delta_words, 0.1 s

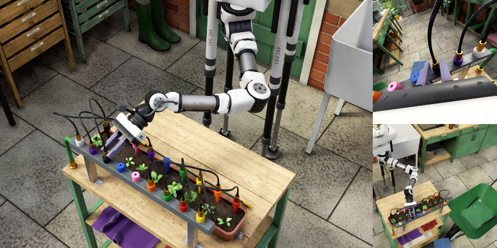R -261 1140 984, -69 45 -57, -64 0 77, 23. Base. Camera 2199, -1 72 70, 100 1 0

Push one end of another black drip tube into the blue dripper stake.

R right 2 up 3 away 2 tipaway 0 B500500500
